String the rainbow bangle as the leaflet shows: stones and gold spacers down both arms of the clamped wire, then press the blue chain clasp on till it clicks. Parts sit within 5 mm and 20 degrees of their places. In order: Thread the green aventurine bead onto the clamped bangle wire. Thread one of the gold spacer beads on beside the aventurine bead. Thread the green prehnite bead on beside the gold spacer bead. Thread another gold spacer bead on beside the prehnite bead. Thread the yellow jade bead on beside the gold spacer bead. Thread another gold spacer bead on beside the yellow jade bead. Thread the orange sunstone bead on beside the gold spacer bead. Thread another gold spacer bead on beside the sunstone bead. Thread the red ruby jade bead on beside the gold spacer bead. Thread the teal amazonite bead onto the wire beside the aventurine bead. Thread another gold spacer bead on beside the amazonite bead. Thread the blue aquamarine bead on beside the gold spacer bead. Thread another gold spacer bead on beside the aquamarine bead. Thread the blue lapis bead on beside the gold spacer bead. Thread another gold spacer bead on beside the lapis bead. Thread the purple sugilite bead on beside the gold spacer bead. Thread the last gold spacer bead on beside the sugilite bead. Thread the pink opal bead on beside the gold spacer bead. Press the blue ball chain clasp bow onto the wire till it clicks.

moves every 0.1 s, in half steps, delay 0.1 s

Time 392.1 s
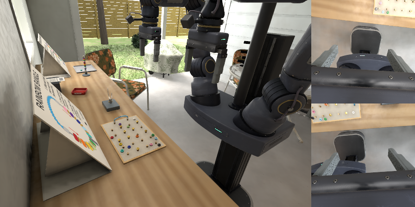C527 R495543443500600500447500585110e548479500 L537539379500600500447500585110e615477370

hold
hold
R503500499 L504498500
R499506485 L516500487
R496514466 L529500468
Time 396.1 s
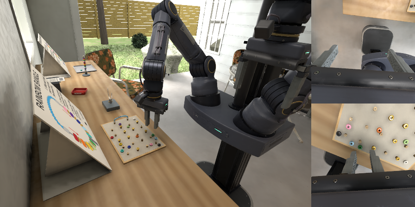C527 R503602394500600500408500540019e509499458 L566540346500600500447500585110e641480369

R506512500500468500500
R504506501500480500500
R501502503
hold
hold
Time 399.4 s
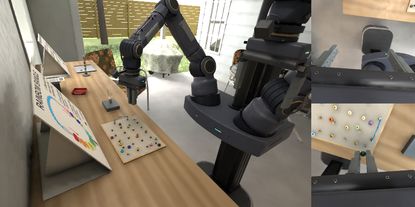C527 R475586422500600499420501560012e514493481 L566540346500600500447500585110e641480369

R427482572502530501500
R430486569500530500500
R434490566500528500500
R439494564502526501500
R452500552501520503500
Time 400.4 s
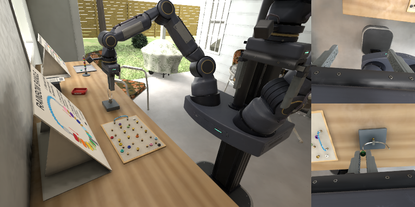C527 R450584447500600500446500584012e510496488 L566540346500600500447500585110e641480369

R502498501
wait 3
R503498499
hold
R503500499
hold
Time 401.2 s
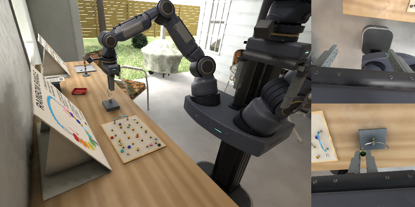C527 R450584446500600500446500584012e510496488 L566540346500600500447500585110e641480369

hold
hold
R504506501
R504512501
R501514503
R500510500
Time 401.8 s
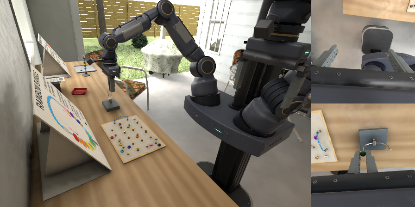C527 R450587446500600500446500584012e509497488 L566540346500600500447500585110e641480369

R502508501
R502510501
R502512501
R502512501
hold
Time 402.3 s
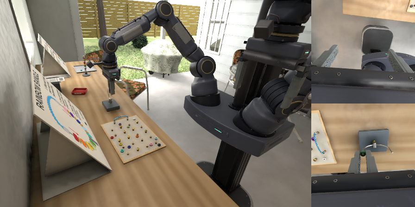C527 R450590446500600500446500584012e508498487 L566540346500600500447500585110e641480369

hold
hold
R502498501500502500510
R502500501500502500506
hold
hold
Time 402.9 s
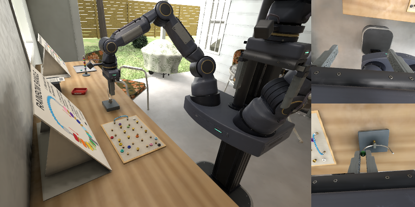C527 R450590446500600500447500585019e508498487 L566540346500600500447500585110e641480369

hold
hold
R502488501
R502472501
R508472486500496500500
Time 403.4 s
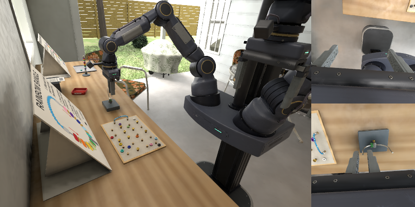C527 R450588446500600500447500585018e509497487 L566540346500600500447500585110e641480369

R520484460500490500500
R528500438500486500500
R534510423500484500500
R536518419500482500500
R535522421500482500500e482516463
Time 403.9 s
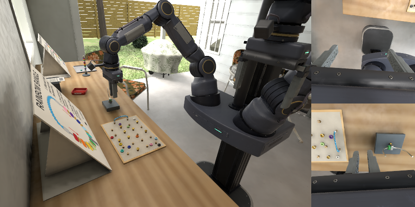C527 R456588432500600500438500578018e509497482 L566540346500600500447500585110e641480369

R535526421500482500500e480520462
R532528422499482502500
R531534424499482502500
R529536436500484500500
R523536451500486500500
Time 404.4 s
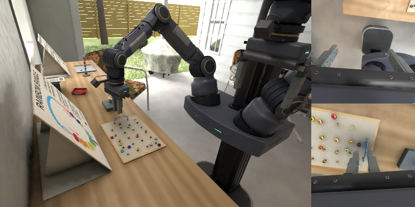C527 R465596410500600500425500567018e504502470 L566540346500600500447500585110e641480369

R516536463498488499500
R510528480498492499500
R505520491
R503510499499498502500
hold
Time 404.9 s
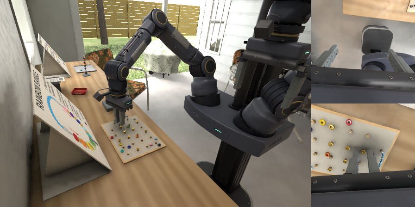C527 R468604403500600500420500560018e501507463 L566540346500600500447500585110e641480369

hold
hold
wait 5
R501508503500496500500
R501516503500494500500
R501516503
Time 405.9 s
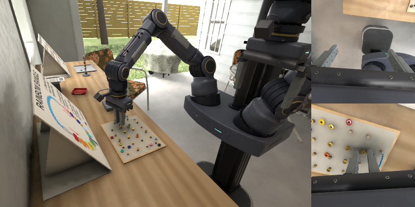C527 R468605403500600500419500559018e501507463 L566540346500600500447500585110e641480369

R501512503
R501510503
R502506501
R502502501
hold
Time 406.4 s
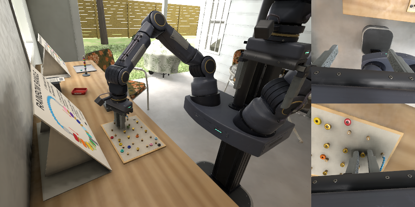C527 R468609404500600500419500558018e500509462 L566540346500600500447500585110e641480369

R502500501500500500482
hold
hold
hold
hold
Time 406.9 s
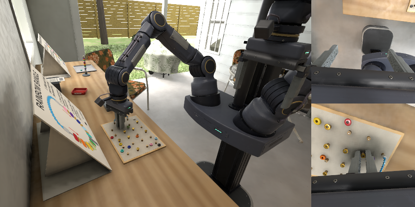C527 R467609403500600500418500558010e499509462 L566540346500600500447500585110e641480369

R499498502
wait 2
R502486501
R501470503
R497454514500506500500
R492442527500512500500
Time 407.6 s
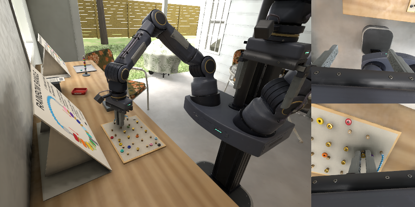C527 R467603405500600500420500559010e501506464 L566540346500600500447500585110e641480369

R482440547500516500500
R474446563500518500500
R466454577500520500500
R467462579500520500500
R466468583500520500500e509488549
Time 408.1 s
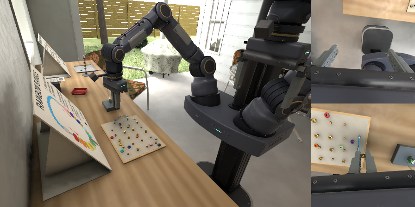C527 R460590422500600500431500572010e507499476 L566540346500600500447500585110e641480369

R466474583500520500500
R465480579500518500500
R468486571500516500500
R475494559500514500500
R483498545502510501500
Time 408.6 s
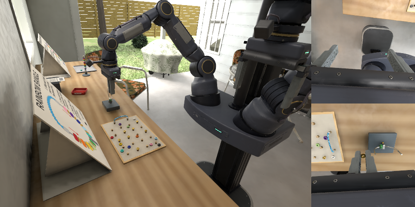C527 R451585442500600499444501583010e509497486 L566540346500600500447500585110e641480369

R488502530502506501500
R495506518500504500500
R500504506500502500500
hold
hold
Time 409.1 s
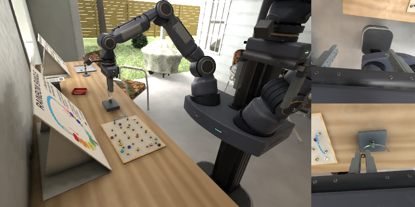C527 R449586446500600500447500585010e509498487 L566540346500600500447500585110e641480369

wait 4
R503500499
hold
hold
hold
R504502501
R504504501
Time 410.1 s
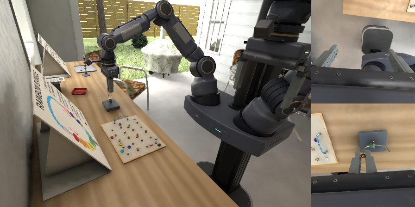C527 R449587446500600500447500585010e508498487 L566540346500600500447500585110e641480369

R502508501
R502510501
R502512501
R502512501
R502508501
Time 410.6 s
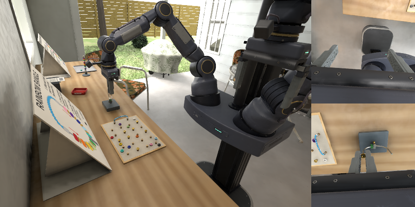C527 R449590446500600500447500585010e507499487 L566540346500600500447500585110e641480369

hold
hold
R502498501500500500510
R502498501500500500509
hold
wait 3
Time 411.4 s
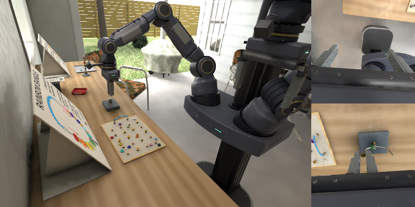C527 R449590446500600500447500585019e507499487 L566540346500600500447500585110e641480369

R502496501
R502482501
R503468497
R518476475500496500500
R534492451500492500500
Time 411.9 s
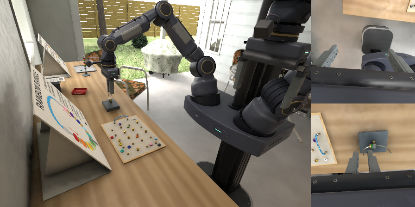C527 R449587445500600500447500585019e509498487 L566540346500600500447500585110e641480369

R545506434500488500500
R550514427500488500500
R550520425500488500500
R550524425500486500500
R550528425500486500500e486514465
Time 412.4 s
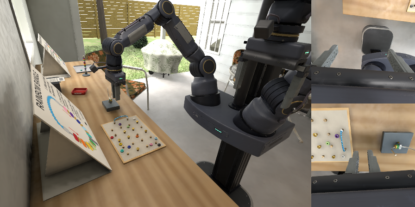C527 R460589428500600500439500579019e509497480 L566540346500600500447500585110e641480369

R549530429500488500500
R544534436498488499500
R539538444498488499500
R529538460500490500500
R519534473500494500500
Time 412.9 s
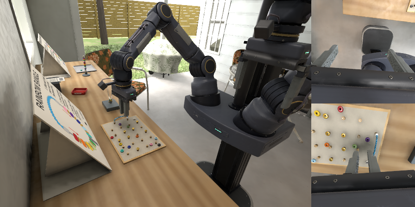C527 R473600408500600500429500570019e505502467 L566540346500600500447500585110e641480369

R510524487
R505514498499498502500
R502506501
hold
hold
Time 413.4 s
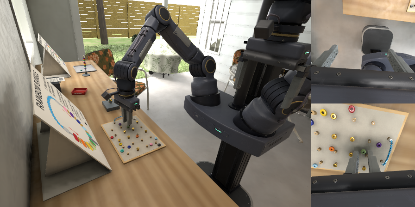C527 R475605405499600500427499568019e504503464 L566540346500600500447500585110e641480369

hold
hold
hold
R501498503
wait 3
R501510503
R501522503
R502524501
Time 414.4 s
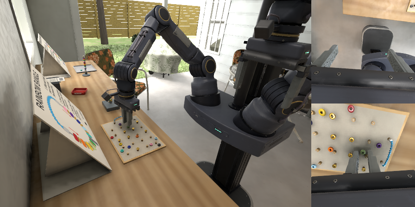C527 R475607405500600500427500568019e503504464 L566540346500600500447500585110e641480369

R502520501
R501512503
R499508502
hold
hold
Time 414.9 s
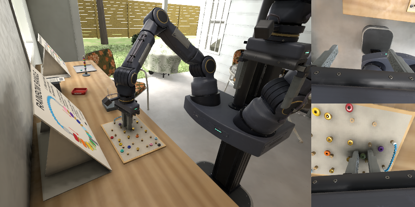C527 R475611405500600500427500568019e502506463 L566540346500600500447500585110e641480369

R502498501500500500481
hold
hold
hold
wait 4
R501482503
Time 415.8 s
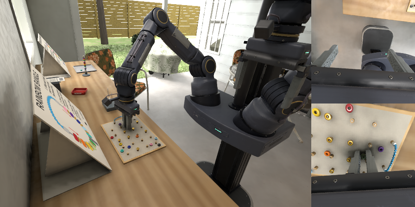C527 R475611405500600500427500568012e502506463 L566540346500600500447500585110e641480369

R500464504
R495448513498504499500
R486438525500508500500
R473438543500510500500
R462444560501512498500
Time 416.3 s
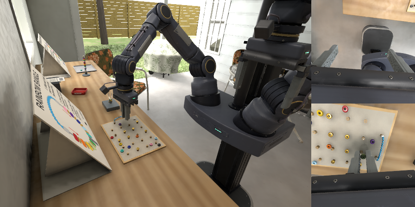C527 R471597411500600500430500572012e506500470 L566540346500600500447500585110e641480369

R453452572500514500500
R452462574500514500500
R451468577500512500500
R451474577500512500500e504500540
R453480576500512500500e499504536
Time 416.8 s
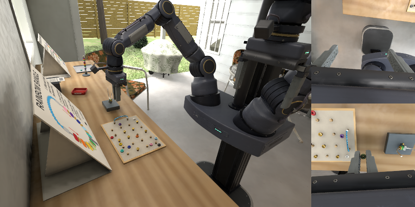C527 R458587431500600500440500580012e509497482 L566540346500600500447500585110e641480369

R458486570502512501500
R466494555502510501500
R473500543500506500500
R483504528500504500500
R492506514
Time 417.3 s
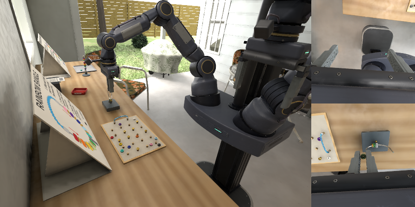C527 R449586445501600500446500584012e508498487 L566540346500600500447500585110e641480369

R498504506
hold
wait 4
R503498499
hold
hold
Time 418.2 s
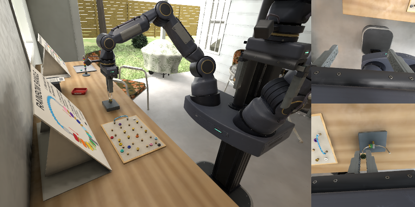C527 R448586445500600500447500584012e508498487 L566540346500600500447500585110e641480369

hold
R504502501
R504506501
R502508501
R502510501
R502512501
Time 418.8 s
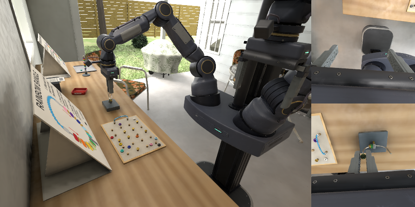C527 R449588445500600500446500584012e508499487 L566540346500600500447500585110e641480369

R502512501
R502508501
hold
hold
hold
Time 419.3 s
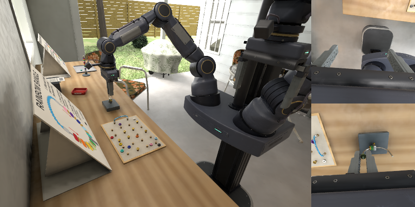C527 R449590446500600500447500584012e507499487 L566540346500600500447500585110e641480369

R503498499500500500510
R503498499500500500506
hold
hold
hold
hold
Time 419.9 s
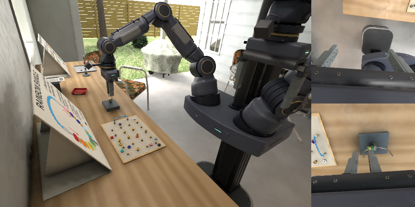C527 R449590445500600500447500584018e507499486 L566540346500600500447500585110e641480369

R502490501
R502474501
R512470485
R532482461
R550498438
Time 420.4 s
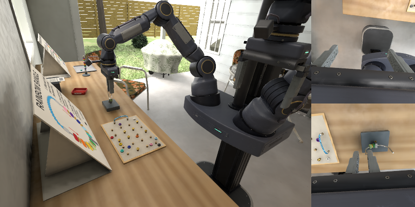C527 R450586443500600500447500585018e508498486 L566540346500600500447500585110e641480369

R559508424
R563514419
R563518419
R564524418
R563528419e491510456
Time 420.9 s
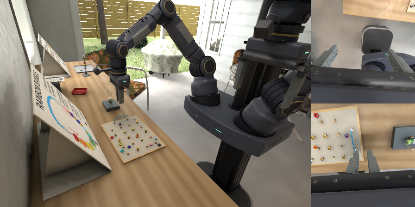C527 R468590419500600500447500585018e510496475 L566540346500600500447500585110e641480369

R560534422e490514453
R552538432e491516451
R542540446
R529538464
R518532481
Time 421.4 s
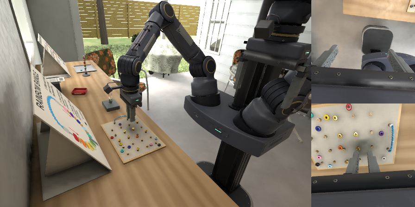C527 R480600403500600501447500585018e508499464 L566540346500600500447500585110e641480369

R510524491
R503512499
R502504501
hold
hold
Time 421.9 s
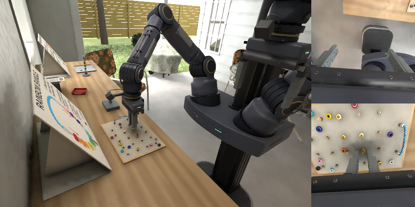C527 R482605401500600500446500584018e506502461 L566540346500600500447500585110e641480369

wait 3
R501498503
hold
hold
R499508502
R499516502
R501516503
R501512503
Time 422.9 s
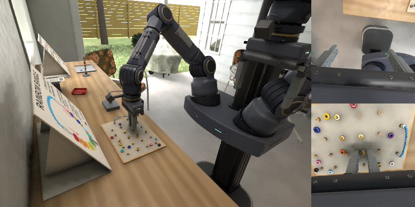C527 R481607401500600500446500584018e506503460 L566540346500600500447500585110e641480369

R502508501
R502506501
R502504501
hold
hold
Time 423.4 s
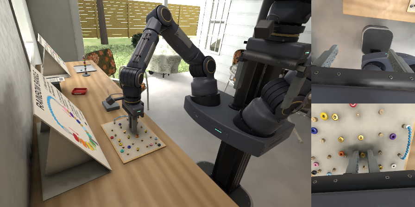C527 R482609401500600500446500584018e505503459 L566540346500600500447500585110e641480369

R501498503499500502482
hold
hold
hold
hold
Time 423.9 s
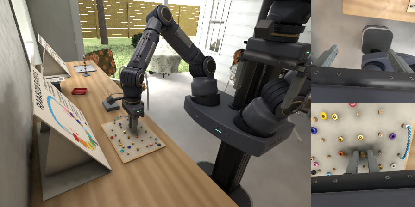C527 R482609401500600500447500585013e505503459 L566540346500600500447500585110e641480369

hold
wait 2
R500486500
R499470504
R492452516
R481438531
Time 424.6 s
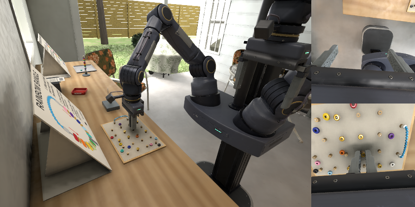C527 R481606401500600500446500584010e506502460 L566540346500600500447500585110e641480369

R465438553
R451444571
R443454581
R442462585
R442470585e500500549
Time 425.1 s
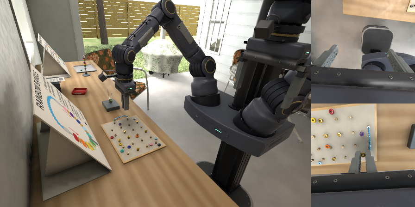C527 R470591417500600500447500585010e510496474 L566540346500600500447500585110e641480369

R441476586
R442482583
R447486576
R460494560
R467500547
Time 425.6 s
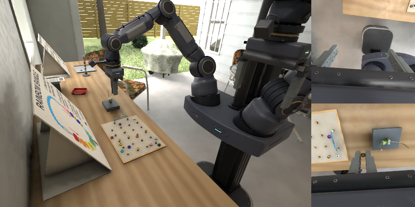C527 R453585440500600500446500584010e510496486 L566540346500600500447500585110e641480369

R480506531
R492508516
hold
hold
hold
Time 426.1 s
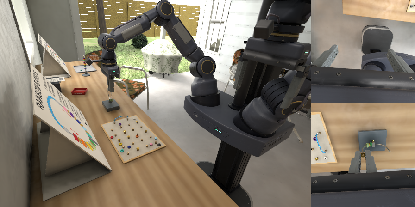C527 R449586446500600500447500585010e509497487 L566540346500600500447500585110e641480369

hold
hold
R501500498
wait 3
R504500501
R504504501
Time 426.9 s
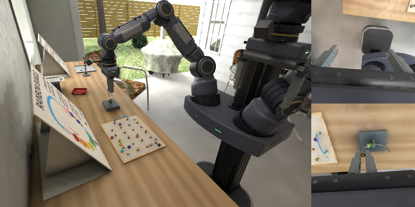C527 R449587446500600500446500584010e509498487 L566540346500600500447500585110e641480369

R502508501
R502512501
R502514501
R502512501
R502506501
